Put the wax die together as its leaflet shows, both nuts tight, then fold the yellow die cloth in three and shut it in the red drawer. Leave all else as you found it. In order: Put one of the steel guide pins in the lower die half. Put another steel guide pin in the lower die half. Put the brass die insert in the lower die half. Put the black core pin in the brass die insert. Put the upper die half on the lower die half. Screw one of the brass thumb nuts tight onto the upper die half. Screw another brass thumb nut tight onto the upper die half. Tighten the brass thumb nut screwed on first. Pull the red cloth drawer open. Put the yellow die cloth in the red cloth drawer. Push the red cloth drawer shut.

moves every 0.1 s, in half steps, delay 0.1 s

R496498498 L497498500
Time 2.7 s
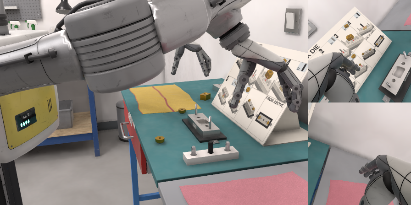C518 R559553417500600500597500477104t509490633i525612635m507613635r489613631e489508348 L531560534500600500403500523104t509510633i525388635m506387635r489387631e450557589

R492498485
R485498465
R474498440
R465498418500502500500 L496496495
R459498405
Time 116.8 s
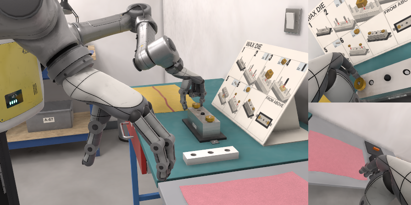C518 R489554358500600500596500472104t509490633i525612635m507613635r489613631e382509335 L532586518500600500413500451030t514480634i516414636m507453580r489457571e484512588

L494498484i502521496
L490498482i502521496
L488498484i502522496
L487498485
L484498490i500520496e507496486
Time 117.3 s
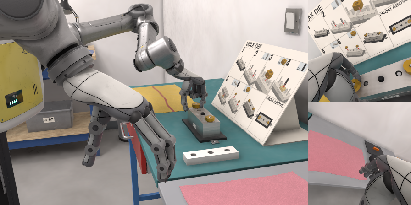C518 R489554358500600500596500472104t509490633i525612635m507613635r489613631e382509335 L532586513500600500412500452024t514480634i518426635m507453580r489457571e486513585

L483496496
L489498496i499499500
L493500495i499486503
L490500495i499484503
L487498498i499487502
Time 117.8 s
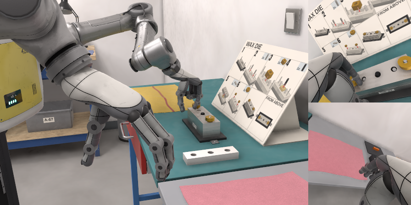C518 R489554358500600500596500472104t509490633i525612635m507613635r489613631e382509335 L529586512500600500413500451023t514480634i517427634m507453580r489457571e486512584

L487498501i499490502
L488500505i499492501
L487500506i499493501
L487500509i498495500
L488500511
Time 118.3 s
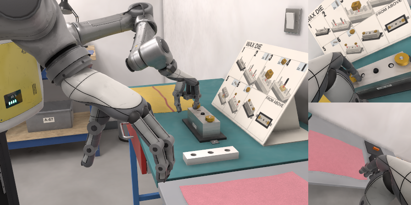C518 R489554358500600500596500472104t509490633i525612635m507613635r489613631e382509335 L526586511500600500412500452028t514480634i518418636m507453580r489457571e486512584

L491500514
L489500515i497496500
L490500516
L493500517i497495500
L496500517i498495499
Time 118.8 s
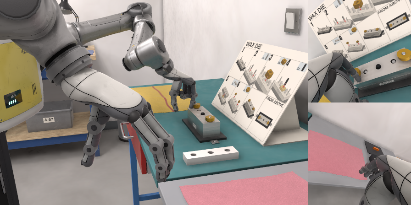C518 R489554358500600500596500472104t509490633i525612635m507613635r489613631e382509335 L524586513500600500412500452028t514480634i516420636m507453580r489457571e485512587

L499502517
L499502517
L500500516
L503500516i500493501
L505500517i500493501
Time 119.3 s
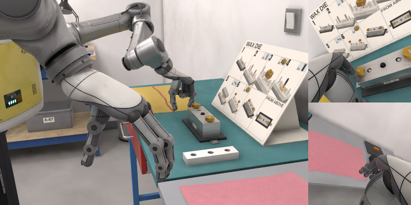C518 R489554358500600500596500472104t509490633i525612635m507613635r489613631e382509335 L523586517500600500413500451027t514480634i515421634m507453580r489457571e483512589

L506502516i500492501
L509502513
L512502511i500492501
L514500509i501492501
L514500507i501492501
